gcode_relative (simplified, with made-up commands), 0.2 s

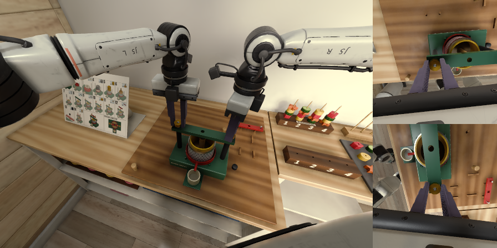R 398 -232 210, 0 0 -100, 70 -71 0, 29. L 495 -75 208, 0 0 -100, -47 -88 0, 27. Base. Head -14 45. Camera 149 -20 549, 69 -17 -71, -24 -97 0

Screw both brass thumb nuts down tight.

T1 G91 G1 X0.0 Y0.0 Z0.0 A0.1 B-0.1 C-25.1 S15.6
T2 G91 G1 X0.0 Y0.0 Z0.0 A0.0 B0.0 C-25.4 S15.6
